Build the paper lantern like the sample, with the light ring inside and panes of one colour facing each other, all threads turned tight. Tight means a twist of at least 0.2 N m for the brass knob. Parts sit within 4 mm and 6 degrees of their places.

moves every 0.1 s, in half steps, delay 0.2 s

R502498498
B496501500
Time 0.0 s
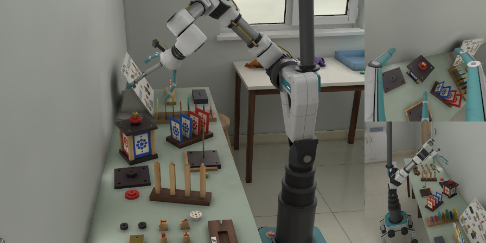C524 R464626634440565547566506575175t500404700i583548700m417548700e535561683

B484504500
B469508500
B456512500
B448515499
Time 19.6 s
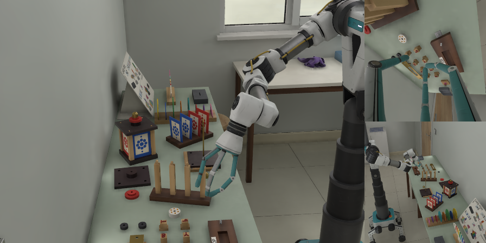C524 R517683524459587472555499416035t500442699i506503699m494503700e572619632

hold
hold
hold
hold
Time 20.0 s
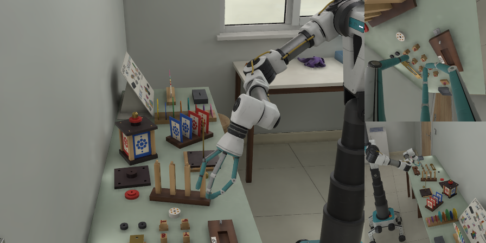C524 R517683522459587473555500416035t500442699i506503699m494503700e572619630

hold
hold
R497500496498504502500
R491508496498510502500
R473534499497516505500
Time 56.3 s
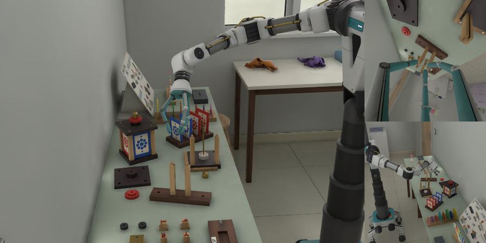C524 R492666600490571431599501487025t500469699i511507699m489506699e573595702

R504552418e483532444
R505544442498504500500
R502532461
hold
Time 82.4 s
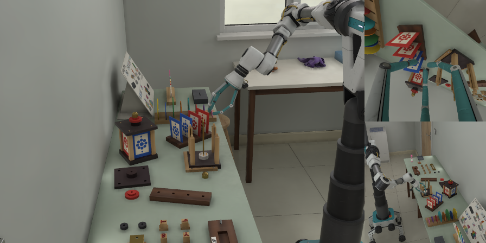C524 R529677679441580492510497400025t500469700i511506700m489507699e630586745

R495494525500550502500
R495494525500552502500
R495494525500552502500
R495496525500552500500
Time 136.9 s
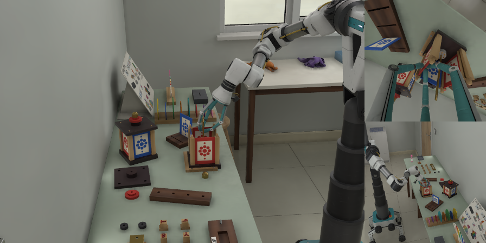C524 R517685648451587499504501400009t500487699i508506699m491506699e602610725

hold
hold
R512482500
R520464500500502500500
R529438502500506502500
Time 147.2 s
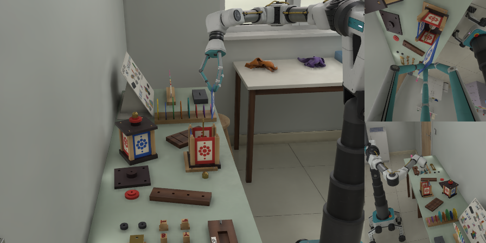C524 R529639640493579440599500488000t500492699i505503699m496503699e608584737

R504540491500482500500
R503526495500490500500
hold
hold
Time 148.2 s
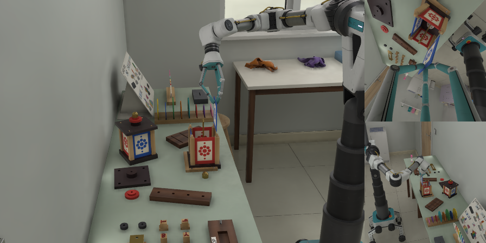C524 R530650638504580440600500506000t500492699i505503699m496503699e603589734

R504514499
R502516500
R502516498
R502512498
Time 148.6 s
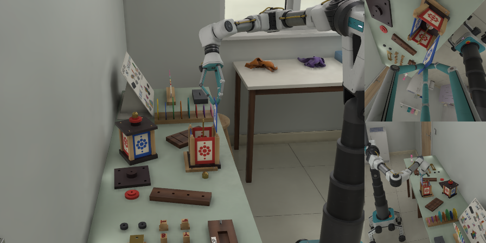C524 R530651638504580440600500507000t500492699i505503699m496503699e603589733

R504508497
hold
hold
hold
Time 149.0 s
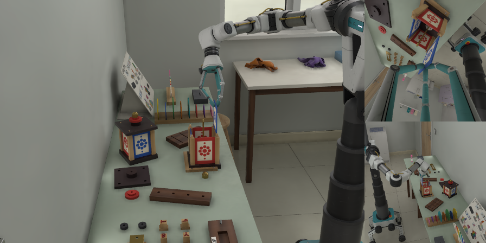C524 R530654638504580440600500507000t500492699i505503699m496503699e603590733

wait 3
R502498498e500492502
R502500500
R502502500
R502504500
R502506498
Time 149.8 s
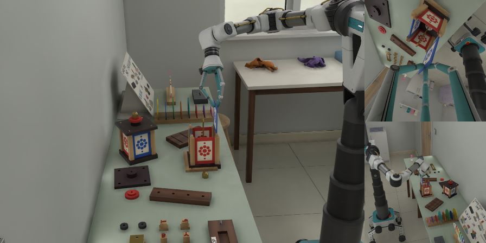C524 R530654638504580440600500507000t500492699i505503699m496503699e603590733

R502506498
hold
R504502497
hold
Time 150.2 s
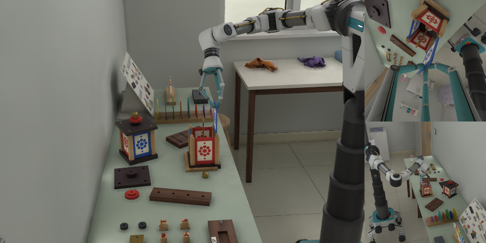C524 R530655638504580440600500507000t500492699i505503699m496503699e603590733

hold
hold
R502516498
R502534498
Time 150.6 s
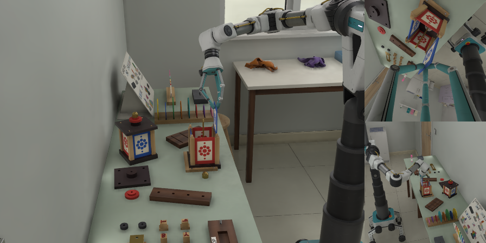C524 R531656638504580440600500507000t500492699i505503699m496503699e603590733

R502558498
R502572498
R504582497
R504588497
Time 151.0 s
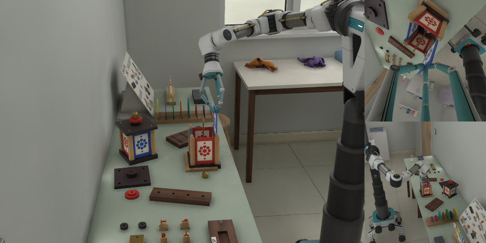C524 R530662638504580440600500507000t500492699i505503699m496503699e603591733

R504586497
R504580497
R502566500e496520491
R504550497
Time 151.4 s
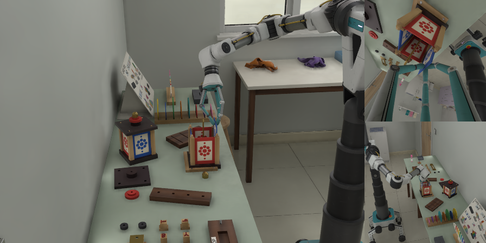C524 R530675638505580440600500507000t500492699i505503699m496503699e603597731

R502536500
R504524497
R502514498
hold
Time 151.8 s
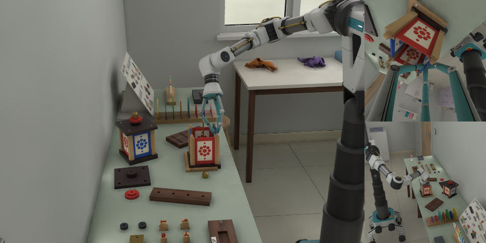C524 R530684638504580440600500507000t500492699i505503699m496503699e602600729

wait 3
R504498499t500504499i495497498m505497498
Rt500501500i500500501m501500500
Rt500499500i501500500m499500500
Rt500498500i501501500m499501500
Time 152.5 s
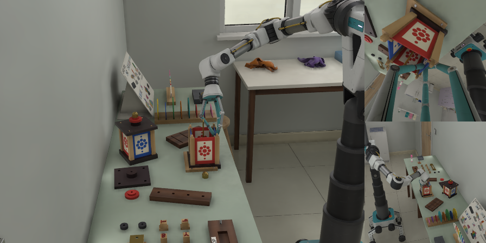C524 R530685638504580440600500507001t500491699i505504699m495504699e602600729

Ri502501499m498501499
R502498498t500498500i502501500m498501500
Rt500492500i509504500m491504500
Rt500493500
hold
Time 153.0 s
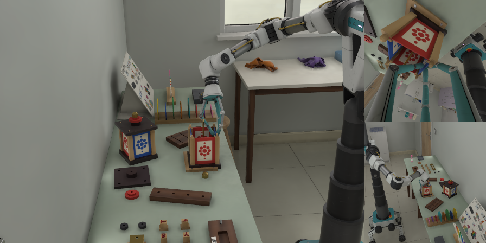C524 R531685638504580440600500507007t500488699i508505699m492505699e602600729

hold
Rm499501500
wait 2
R502484508i501500500
R500468518
R500442531
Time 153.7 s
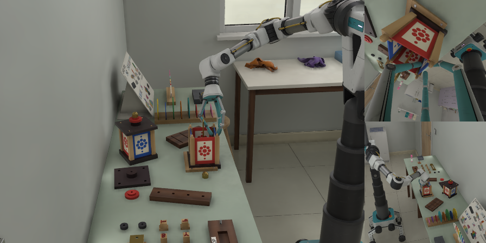C524 R530685638504580440600500507023t500482699i515509700m484509699e602600729

R500420533
R501402526
R501394514
R501398504
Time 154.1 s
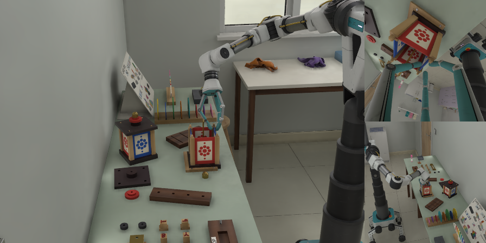C524 R530678642504580440600500507024t500482699i516509700m484509699e604597731

R502412500
R502430498
R504452497
R504470497e501486504
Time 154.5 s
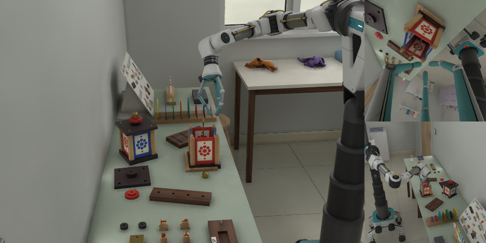C524 R530663644504580440600500507024t500482699i516509700m484509699e605592734

Re498486502
hold
hold
hold
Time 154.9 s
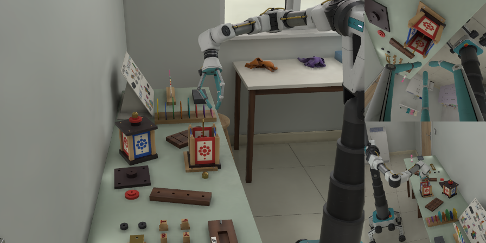C524 R530657644504580440600500507024t500482699i516509700m484509699e605590735

hold
B500501500
B503505500
B508514500
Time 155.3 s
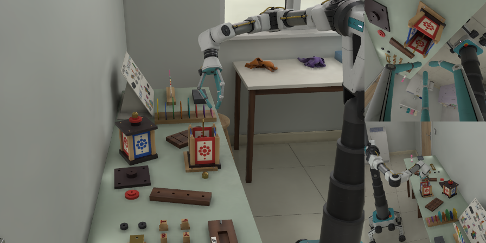C524 R530657644504580440600500507024t500482699i516509700m484509699e605589735

B514524500
B519534500
B524542500
B528549501
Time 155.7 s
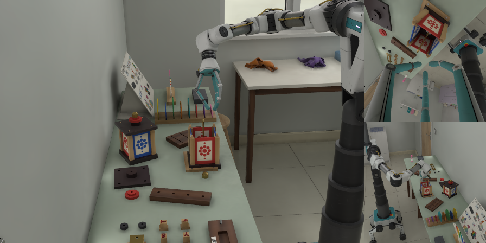C524 R526657638504580440600500507024t500482699i516509700m484509699e602589729

R503496493 B530553501
B532556500
B533557500
B534557501
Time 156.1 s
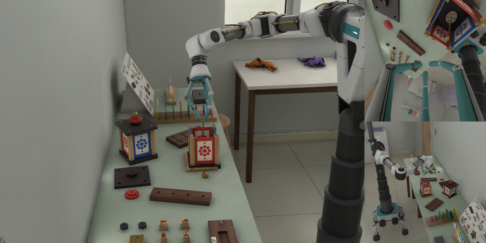C524 R517657617504580440600500507024t500482699i516509700m484509699e591589708

B532555501
B530551501
B526546500
B522539500
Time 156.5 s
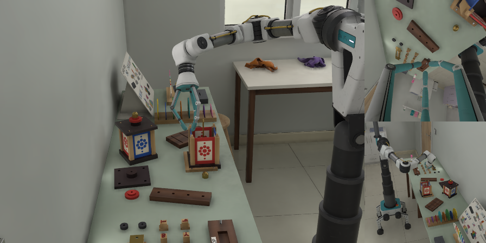C524 R502657589505580440600500507024t500482699i516509700m484509699e579589683

B517531500
B512521501
B507511501
hold
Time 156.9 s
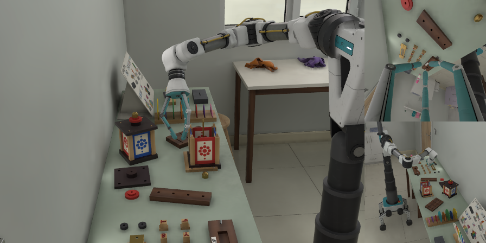C524 R494657573505580440600500507024t500482699i516509700m484509699e570589666

hold
hold
hold
hold
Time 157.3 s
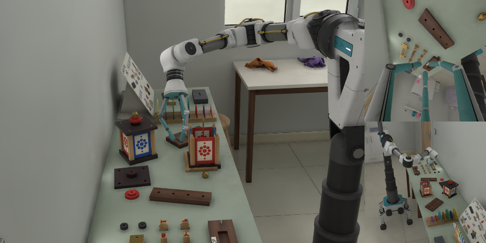C524 R494657572505580440600500508024t500482699i516509700m484509699e569589663

hold
hold
hold
hold
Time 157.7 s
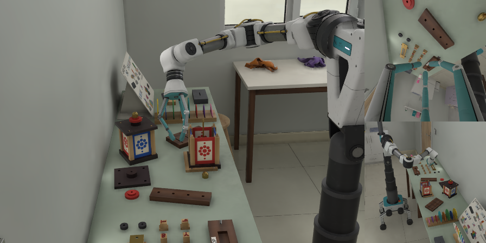C524 R493657572505580440600500508024t500482699i516509700m484509699e568589663

hold
R497506507500506500500
R489518516500514500500
R474540534500526500500
R461558549500538500500
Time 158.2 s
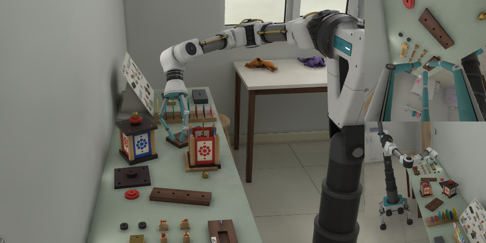C524 R493657571504580440600500507024t500482699i516509700m484509699e568589662

R451572563502546500500
R445580572502550502500
R442580577502552502500
R442580577502552502500
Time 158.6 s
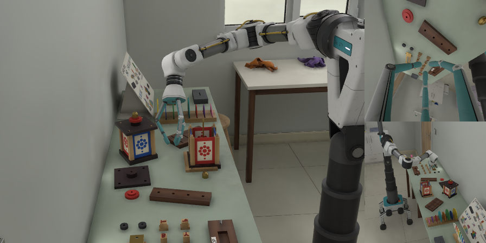C524 R487665578495580440600499490024t500482699i516509700m484509699e571590664

R441574575502552500500
R441570573502552500500
R440564569502552502500
R442560567502554502500e497516494
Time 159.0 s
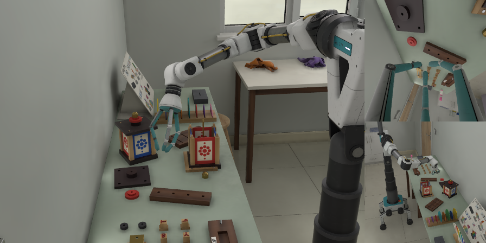C524 R478676589481580444594500467024t500482699i516509700m484509699e574593665

R443554562500552502500
R446548557500548502500
R454544544500542502500
R461540532502534500500
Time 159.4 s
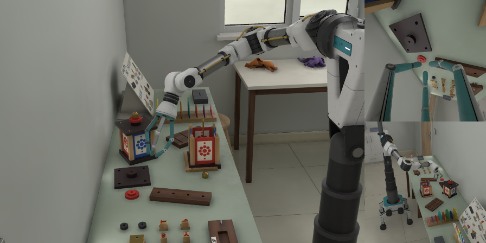C524 R466688602465581453579499439024t500482699i516509700m484509699e574596664

R471534518502526500500
R479526508
R488516502500510502500
R496508499
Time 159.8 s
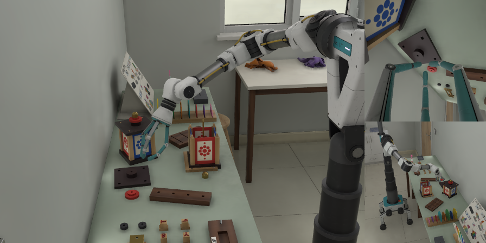C524 R459695609456581461566499424024t500482699i516509700m484509699e572600662

hold
hold
R504498497
hold
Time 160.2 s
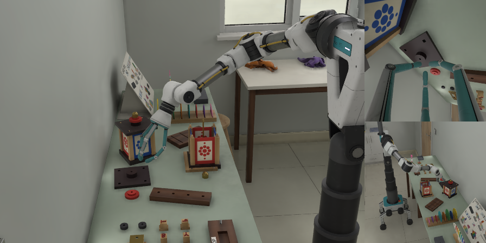C524 R457698610454581463562500422024t500482699i516509700m484509699e571601661

hold
Rt500484501i493497500m506496500
Rt500482502
Rt500482501i495497500
Rt500483500
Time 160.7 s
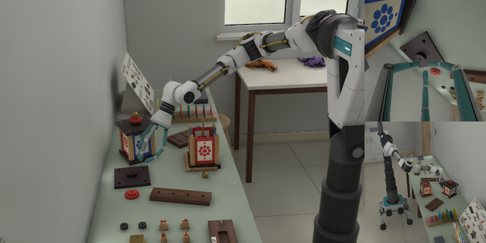C524 R457698610454581463562500422025t500472700i513507700m487507699e571601661

Rt500485499
Rt500486499
Rt500492499
hold
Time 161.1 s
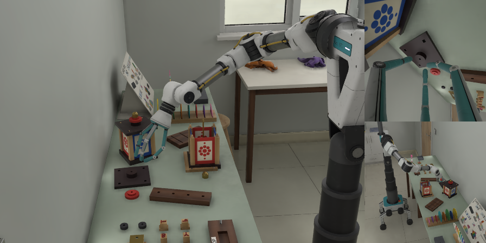C524 R457698610454581463562500422035t500450700i510505700m490506699e571601661

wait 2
R498506490
R491518483
R482534473
R477544468
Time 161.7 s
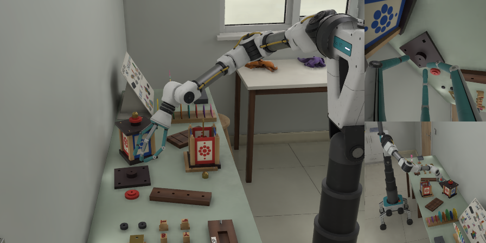C524 R457698610454581463562500422039t500444700i510505700m490506699e571602660

R476546470502500500500
R477542474
R480536480
R482530483
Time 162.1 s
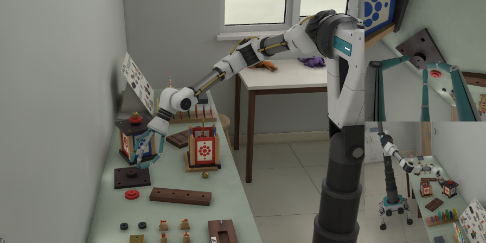C524 R454703606454581463562500422039t500444700i510505700m490506699e567606656

R485524487500500500500
R488518490
R493510493
hold
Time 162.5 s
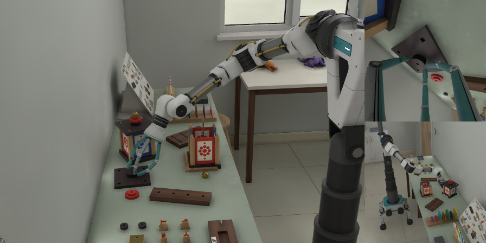C524 R450709604454581464562500422039t500444700i510505700m490506699e563610652

hold
Ri501501500
hold
Ri502502501
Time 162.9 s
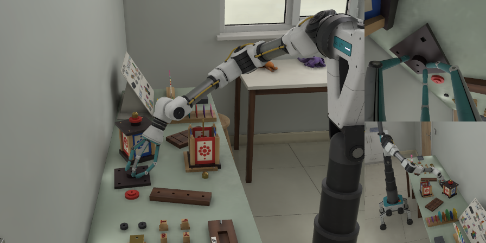C524 R448712603454581463562500422038t500444700i509505699m490506699e562611650

R504498497t500511500i502501501m504498500
Rt500512499i496497501
Rt500511500
Rt500510500
Rt500510500i496495500
Ri497494498m502498500
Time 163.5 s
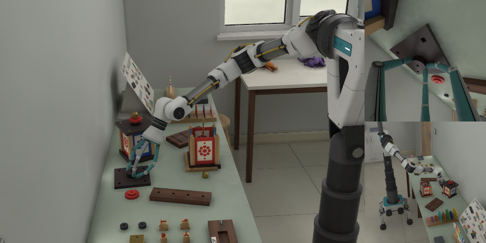C524 R448712603454581463562500422028t500453699i506505700m494504699e562611650

Ri497491497m503495500
Ri500491497m504494499
Rm504493498
hold
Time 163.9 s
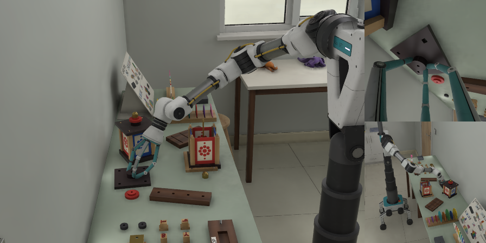C524 R449712603454581463562500422027t500455700i505506701m493505700e562611650

hold
R504482499
R507464496
R520436490502502500500
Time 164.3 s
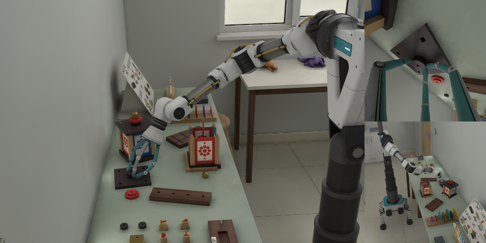C524 R449712603454581463562500422027t500454700i507504700m495503700e562611650

R537412479
R559394476502504500500
R573384477
R585380485500504498500
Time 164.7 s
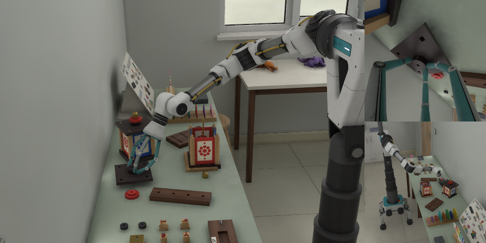C524 R451705602454582464562500421027t500454700i507504700m496503700e565608654

R592378492
R596380501502502498500
R600382509502502498500
R600386519
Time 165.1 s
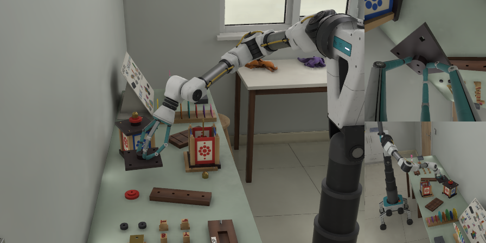C524 R462687600454582466560500420027t500454700i507504700m496503700e575599663

R601390527500502498500
R603394535500502498500
R604398541
R605404547502502498500
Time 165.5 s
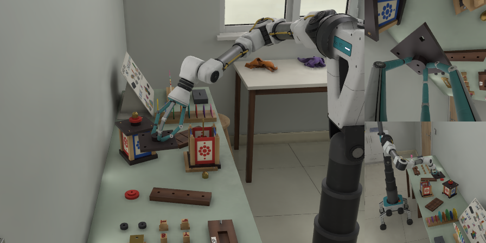C524 R475672602454583467559500419027t500454700i507504700m496503700e588587671

R607410554
R608418562502502498500
R609428568502504498500e635404500
R611446576
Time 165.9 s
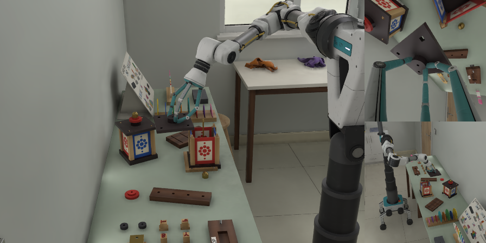C524 R493655610454583468558500418027t500454700i507504700m496503700e605572676

R608470581
R597508577500504498500
R578542566
R554564546502502498500
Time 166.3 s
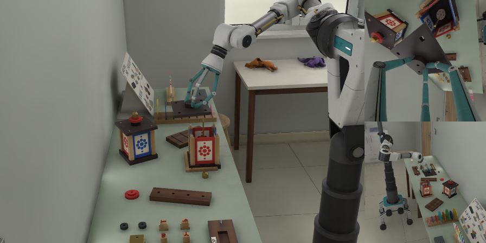C524 R510646622454583469556500417027t500454700i507504700m496503700e625557675

R534570530
R519558515
R511544504
R506526499502502500500
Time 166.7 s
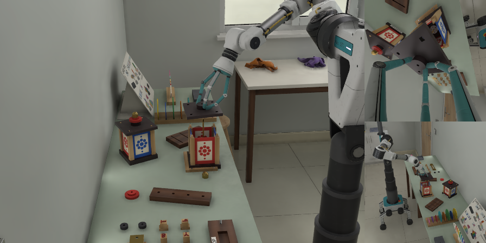C524 R520654631455584470555500417027t500454700i508504700m496503700e633551673

R504512497
hold
hold
hold
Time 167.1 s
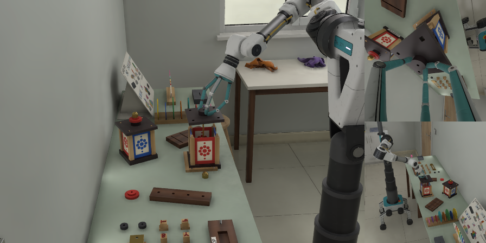C524 R521660632455584470555500416027t500454700i508504700m496503700e632552674

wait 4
R499498494
hold
hold
hold
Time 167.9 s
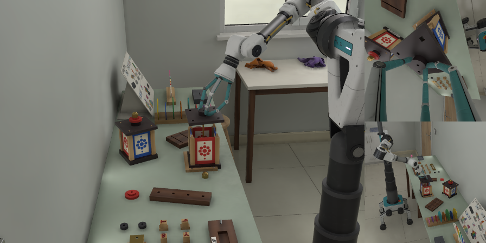C524 R521660632455584471554500416027t500454700i508504700m496503700e631552674

hold
R502502498498502502500
R501506496497506505500
R501512496495508507500
R501514496495510507500
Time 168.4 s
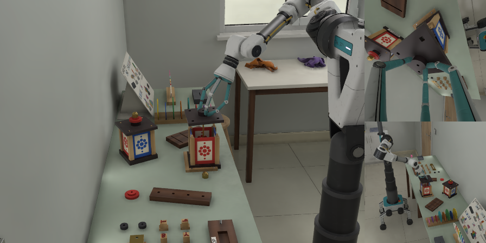C524 R521660632455584471554500416027t500454700i508504700m496503700e631553674

R501514496
R501514496
hold
hold
